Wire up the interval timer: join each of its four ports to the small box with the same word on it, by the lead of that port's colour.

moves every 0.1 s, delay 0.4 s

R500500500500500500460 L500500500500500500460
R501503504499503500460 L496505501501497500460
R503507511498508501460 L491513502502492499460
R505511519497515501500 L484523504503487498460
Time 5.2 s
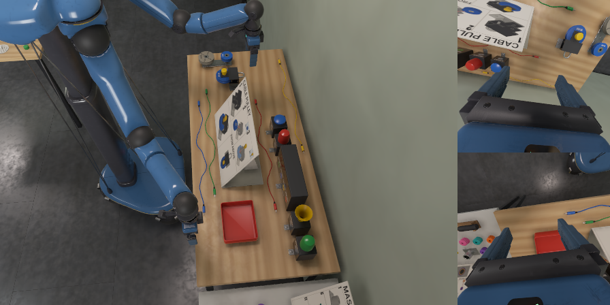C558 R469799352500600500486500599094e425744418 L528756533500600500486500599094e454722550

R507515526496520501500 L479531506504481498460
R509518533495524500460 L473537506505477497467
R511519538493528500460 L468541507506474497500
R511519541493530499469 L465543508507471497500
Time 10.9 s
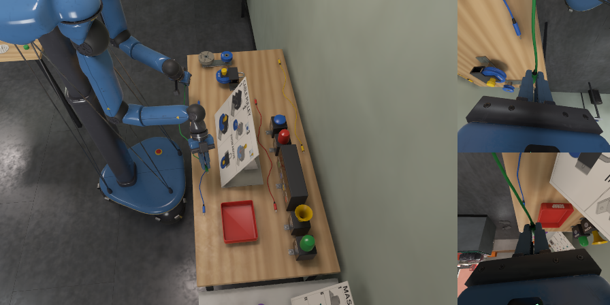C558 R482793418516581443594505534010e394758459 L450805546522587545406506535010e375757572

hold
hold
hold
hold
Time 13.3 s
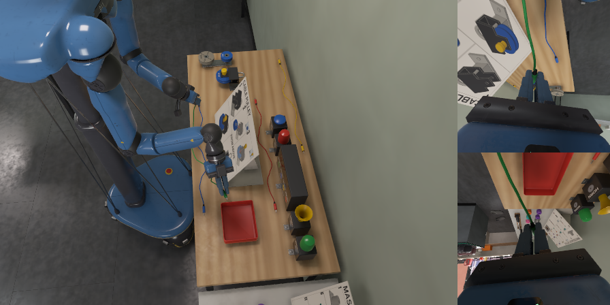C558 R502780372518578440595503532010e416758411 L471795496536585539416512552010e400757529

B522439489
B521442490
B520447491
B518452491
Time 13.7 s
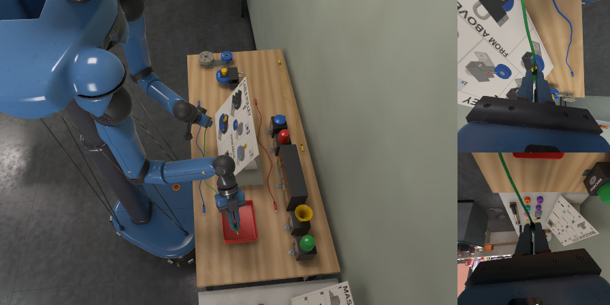C558 R511781339516578439596503529010e427758382 L485795464537585538417512555010e415757501

B516457492
B513463493
B511471495
B508478496
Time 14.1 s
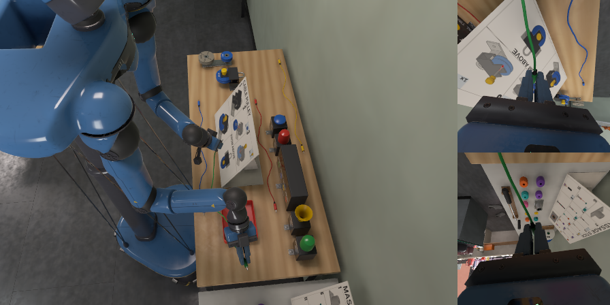C558 R518781312514578439597503526010e435758358 L496794437539585537419512558010e427757477

B505486497
B502493499
hold
hold
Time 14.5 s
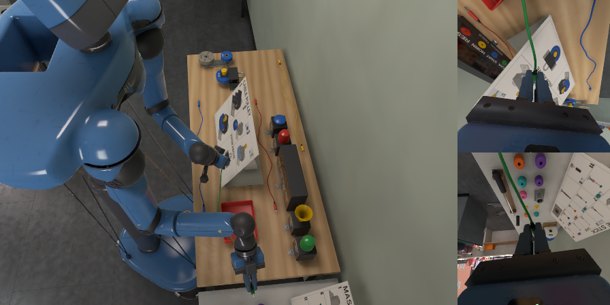C558 R522781293513578439597503524010e439758344 L502794419539585536420512559010e433757463

hold
hold
hold
hold
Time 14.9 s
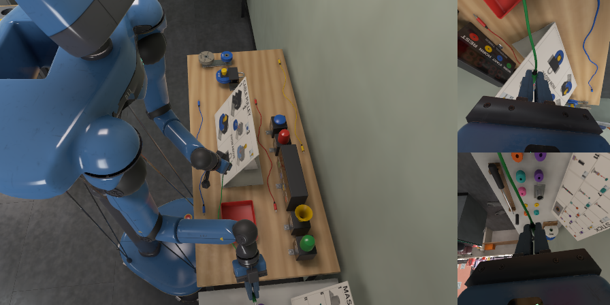C558 R522781292513578438597503524010e439758342 L503794418539585536420512559010e434757461

hold
hold
R501500502500499500500 L500500501501501500500
R506503506501495503500 L505502498504505502500
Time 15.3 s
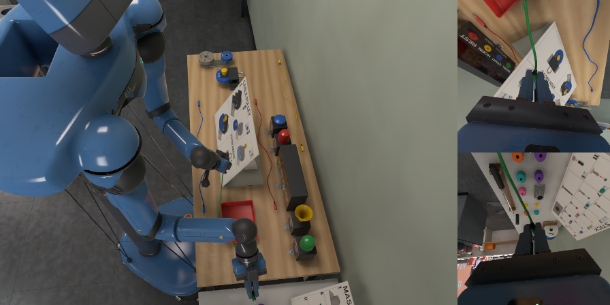C558 R522781292513578438597503524010e439758342 L503794418539585536421512559010e434757461

R512508511503490506500 L511504495508509505500
R519513517505484509500 L519506490512514507500
R523516521507478511500 L526505484515519508500
R524516523508473512500 L535502477515523507500
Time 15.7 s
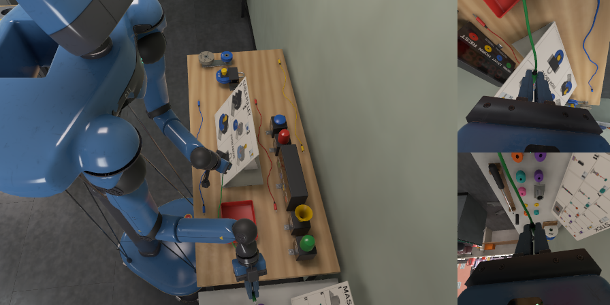C558 R523781293513578439597503525010e440758342 L503795418540584536421511561010e434757460

R523515524508469512500 L542499471514525505500
R522516523507467509500 L548500471512522502500
R521519523506467506500 L550504476511519500500
R523526528506468503500 L546515494512514503500
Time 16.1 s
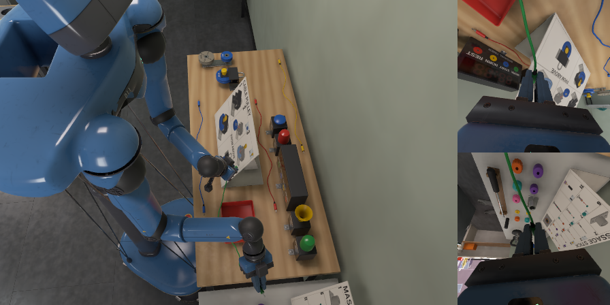C558 R531787301517585450585514551010e446758341 L512797412541581543439490578010e442758449

R525533534507470500500 L539527515514509507500
R524537538507473499500 L530534531516506510500
R522538540506477499500 L523536541516503512500
R518538540506480498500 L516537546515502514500
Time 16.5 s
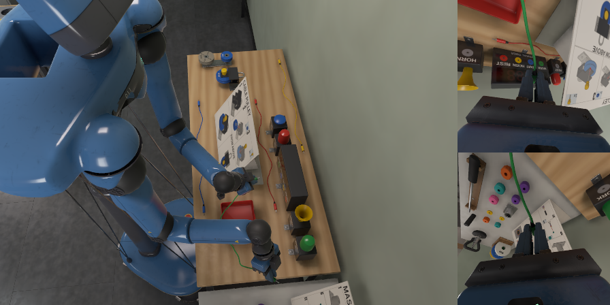C558 R543797313527592472542515589010e449758341 L536800402551574545468468589010e454756436

R515537538506483498500 L510536548514501514500
R513534532505487498500 L505532545511501512500
R511530525504491498500 L503527540508500511500
R509525516503494499500 L503521531505500507500
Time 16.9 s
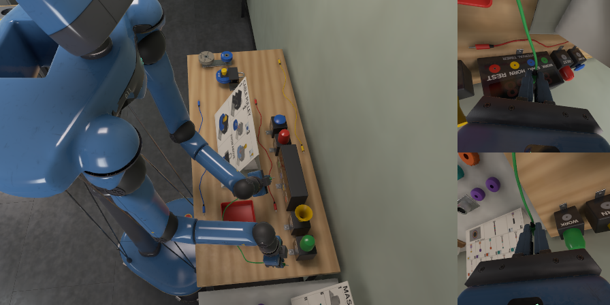C558 R553814330535593492507506600010e452757341 L547816418541569559482442580010e463754432

R506519509 L503515521503500504500
R504509504 L501508511
R501502500500500499500
hold
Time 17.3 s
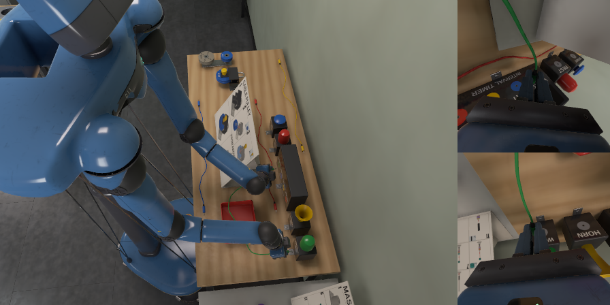C558 R558827341537593503492500600010e458756341 L550828435531566568492430571010e471751432

R498500500
R499500500
hold
hold
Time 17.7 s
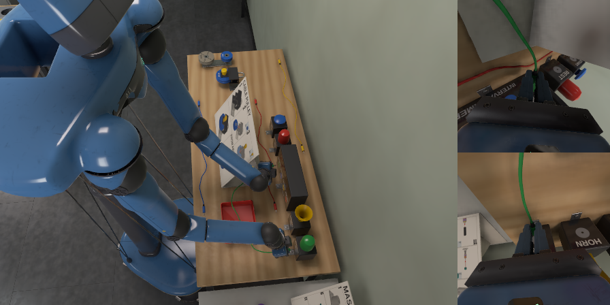C558 R560830342538592503491500600010e459756341 L550830438530566569493429570010e473751432

R502499501500499501500 L502500501
R504498502 L504499502
R505499502 L505499502
R506499501 L506499502
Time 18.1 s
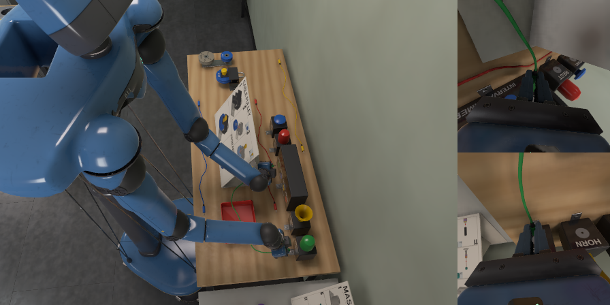C558 R559830342538592503491500600010e459756341 L550830438530566569493429570010e473751432

R506499501 L506500501
R505500501 L505500500
R504500501 L503500500
L502499500
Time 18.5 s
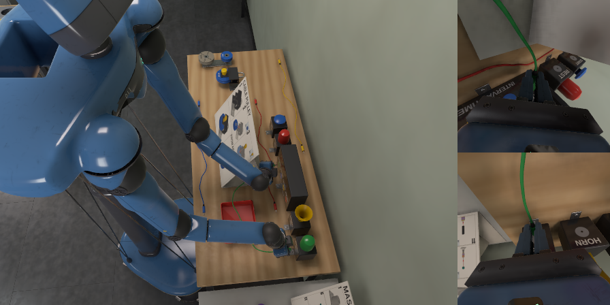C558 R561830342537593504490500600010e462756341 L552830439530566569493429570010e475750431

hold
hold
R503500500 L503499500500501499500
R506500501500500499500 L506499500
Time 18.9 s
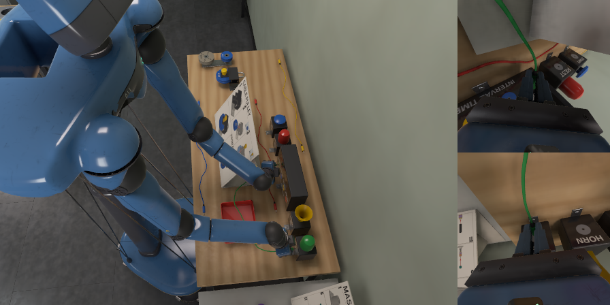C558 R563830342537593503491500600010e464755341 L554830439530566569493429570010e477749431

R508499501 L508499500500500498500
R509499501 L509499501
R509499501501500498500 L509499501
R510499501 L509499501500501498500
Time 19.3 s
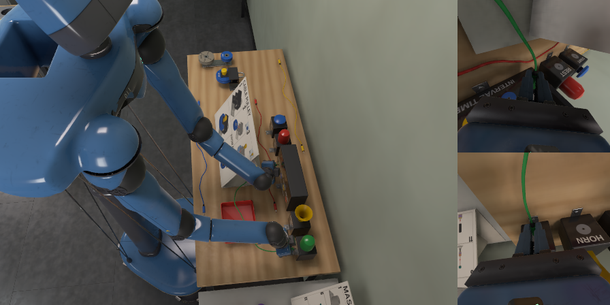C558 R564830343537593503491500600010e464755341 L554830439530566569493429570010e477749431

R511499501 L510499501
R511499501 L511499501
R511499501
R511499501500500497500
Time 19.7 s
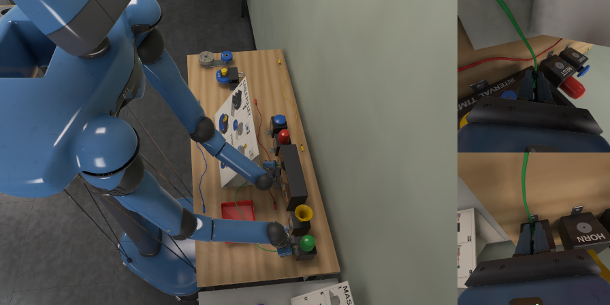C558 R564830343537593504491499600010e466755341 L555830439530566569493430571010e479748430

hold
hold
L510499501
hold
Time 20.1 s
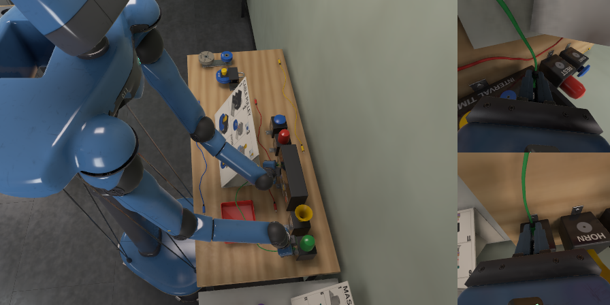C558 R565830343538592504491500600010e467754341 L556830439530566569493429570010e480747430

hold
R504499501500500499500 L504499500
R501499500 L501499499500501500500
R499499500500499500500 L498499499
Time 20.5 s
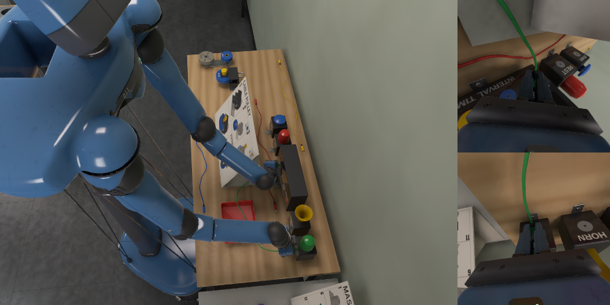C558 R565830343538592504491500600010e467754341 L556830439530566569493430571010e480747430

R497499500 L496499499500500500500
R497500500500500500500
hold
hold
L499499500500500500500 B500500500
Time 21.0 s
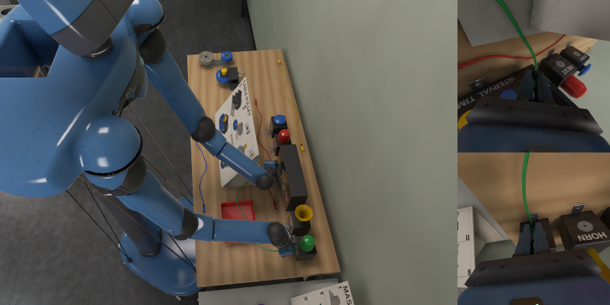C558 R565830343538593504490500600010e465755341 L556830439531566569493430571010e478748430

hold
hold
hold
R497499500500500501516 L498499499500500500516
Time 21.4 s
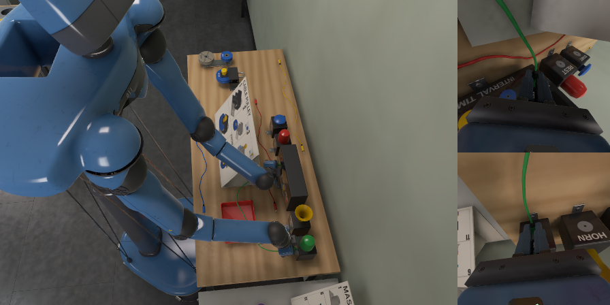C558 R565830343538592504491500600010e465755342 L556830439531566569493430571010e478748430

hold
hold
hold
L499499500
hold
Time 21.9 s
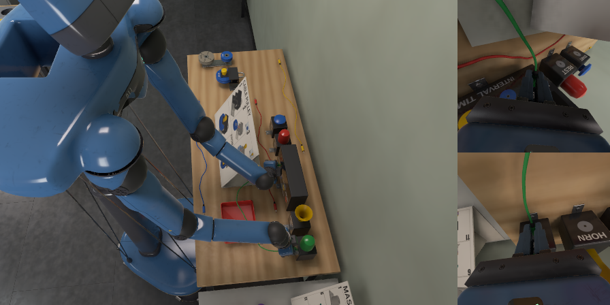C558 R565830343538593504491500600010e465755341 L556830439531566569493430571012e478748430

L499497498
L495490491501499501500
R498496501500499500500 L491479485502499503500
R493487503499497501500 L489466481503499506500
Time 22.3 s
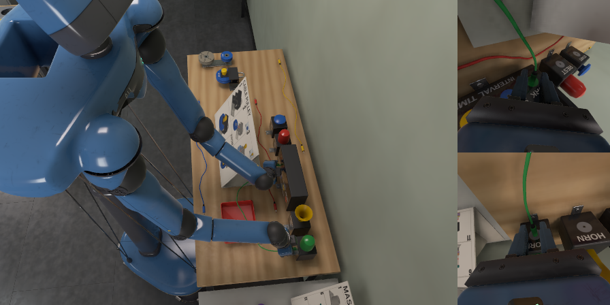C558 R564829343537593504491500600026e465755341 L556829439531566569493430571026e478749430

R488482510497492502500 L488455481502498510504
R485483521493484504500 L491447486499498515500
R484487531490477505513 L498444495496499518500
R486494538488472506500 L511446507490501516500
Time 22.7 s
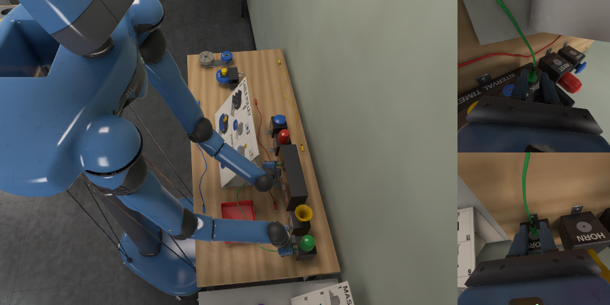C558 R564828343537593504489500599026e464755342 L553823434528566570495428569026e474750430

R488499542487468507500 L522452519486503512500
R490500543486467508500 L528459531485505508500
R490500542487467507500 L530468540486506504500
R490498541487467507500 L528477548487506503500
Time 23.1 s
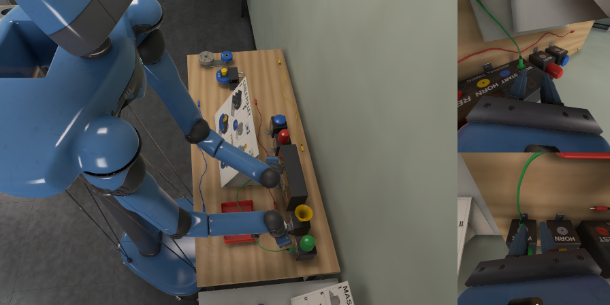C558 R557822356529596501457512590026e461756344 L552797430511575565512434574030e476749431

R491496541487467507500 L521488553489506504500
R492495541488467506500 L513501556491506506500
R493497540489468506500 L504514556491505510500
R494502535490472506500 L494526553490504514500
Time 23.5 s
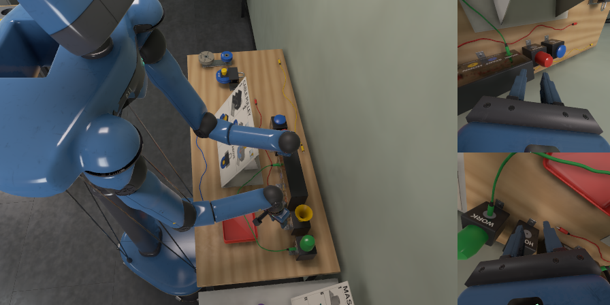C558 R553822372520598495421520559039e467754351 L564784444508587549523451584030e484747439

R497507527492478505500 L484534546490504516500
R499513514496486503500 L474539537489503518500
R500514505498493501500 L467540529488502519500
R500508500 L460539521488501519500
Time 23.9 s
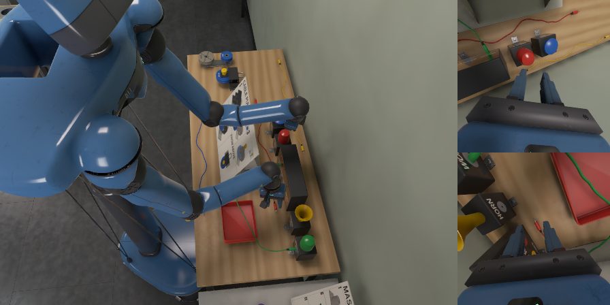C558 R550820390516598485402518510039e473750361 L568786468500594534535468588030e490744451

L458534514488500518500
R499500500501500500500 L462527508489500515500
R499500500 L471519504492500511500
L486509501
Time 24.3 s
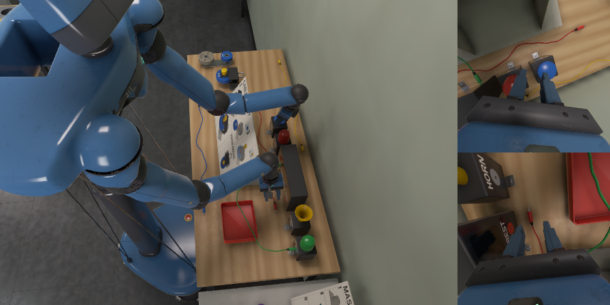C558 R550826396515597481401514491039e476748365 L554806485470594515544499590030e493742460

hold
L500499500500500500500
hold
hold
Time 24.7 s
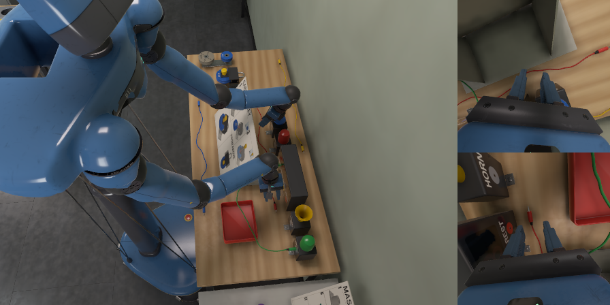C558 R550826396515597482401514491039e476748364 L541815487454589504543518589030e494741464

hold
R501506499500500500497
R503514497500500500497
R504519496
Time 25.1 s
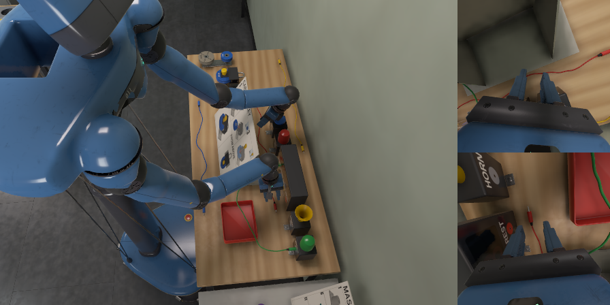C558 R550826396515597482401514491039e476748364 L541815487454589504543518589030e494740464

R504521496
R504520496
R503518496
R502512498
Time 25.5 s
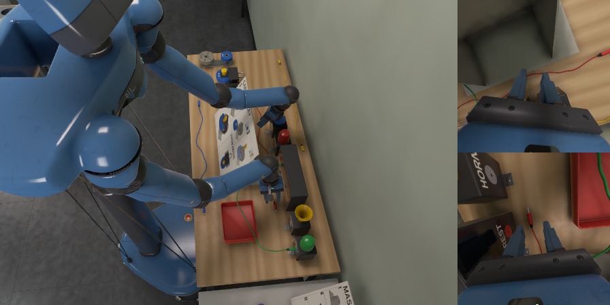C558 R551832394515597482401514491036e478747365 L541815487454589504543518589030e494740464

R501508499
hold
R499502499500500500464
hold
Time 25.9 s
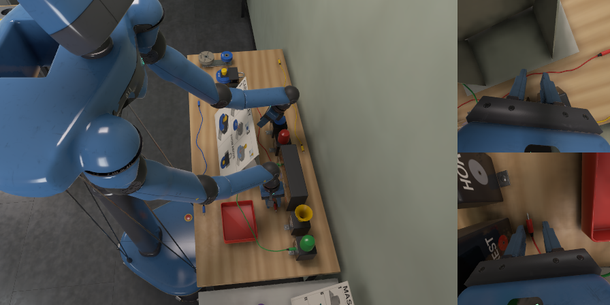C558 R552839393515597482401514491036e483744367 L541815487454589504543518589030e494741464

hold
hold
hold
hold
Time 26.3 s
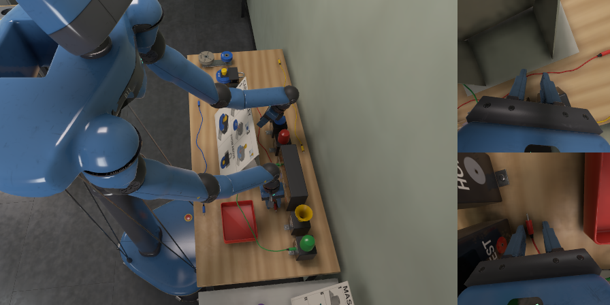C558 R552839393515597482401514491036e484743368 L541815487454589504543517589030e494740464

hold
hold
hold
hold
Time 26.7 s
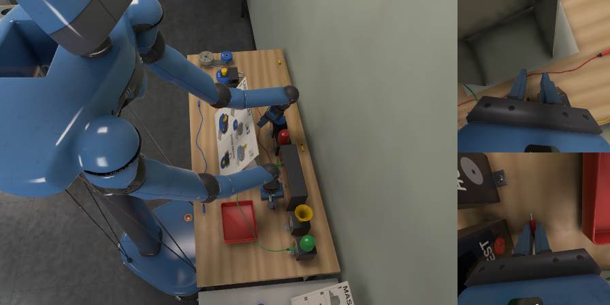C558 R552840393515597482401513491011e484743368 L541815487455589504543517589030e494741464

R500492502500497500500
R499483504500493500500
R496483503500485501500
R495487501500477503500
R496492500499470503500
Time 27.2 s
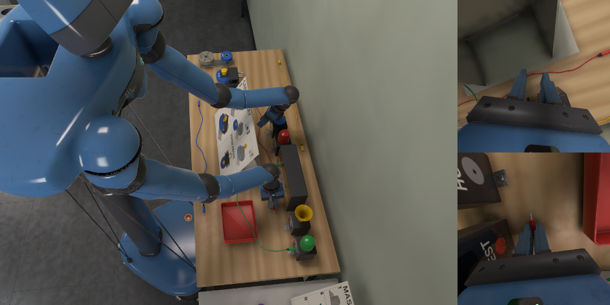C558 R552838393515597482402513489010e483744367 L541815487454589504543518589030e494741464

R497495500499466503500
R499496500499465503500
R501495500499465503500
R502493501498465502500
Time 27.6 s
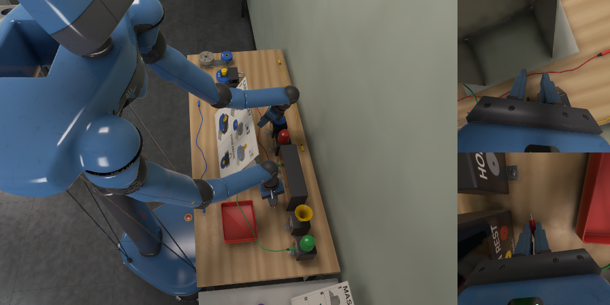C558 R551833394517598487410510458010e476749363 L541815487454589504543518589030e494740464

R502491501498465502500
R502490501497465502500
R503490501498466502500
R505494502498470501500
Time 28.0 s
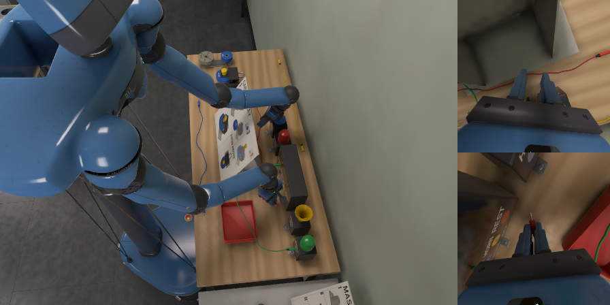C558 R551831394518598494439506421010e473750360 L541815487454589504543518589030e494740464

R507500502498474501500
R507507501499482501500
R506511501500491500500
R503507500
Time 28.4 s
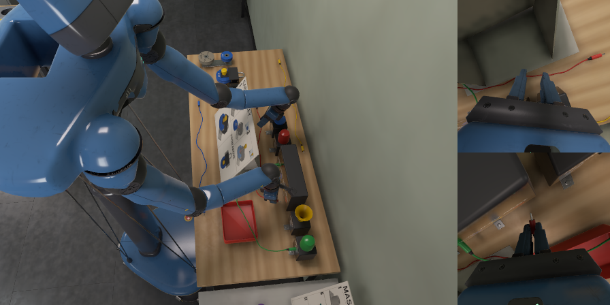C558 R552827395517599500486502401010e474750359 L541815487454589504543518589030e494740464

R500502500500499500500
hold
hold
R502499500500500499500
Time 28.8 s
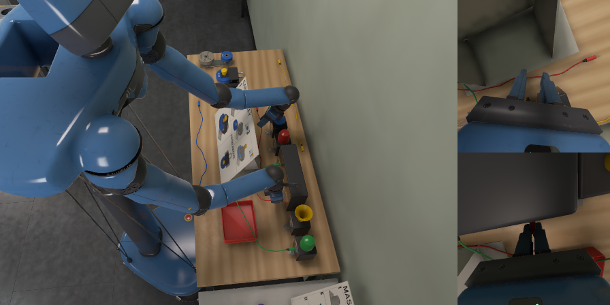C558 R555830395516599502508501400010e477749360 L541815487454589504543518589030e494741464

R505499500
R506499501
R506499501
R505499501
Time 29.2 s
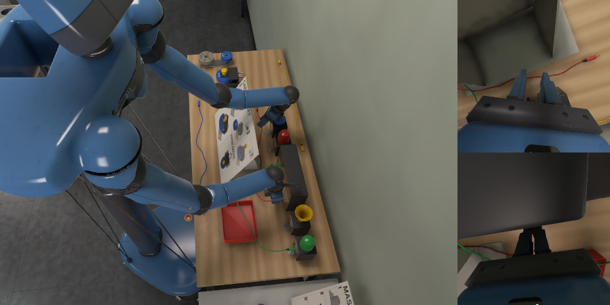C558 R555830395516599502509501400010e477749360 L541815487454589504543518589030e494740464

R505499500
R504499500
hold
hold
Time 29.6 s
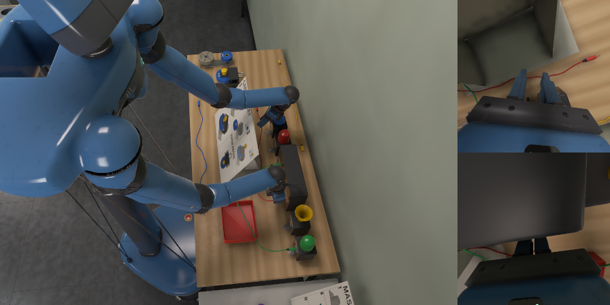C558 R557830396516599502509501400010e480747361 L541815487454589504543518589030e494740464

R506499501
R508499501499500498500
R509499501
R509499501
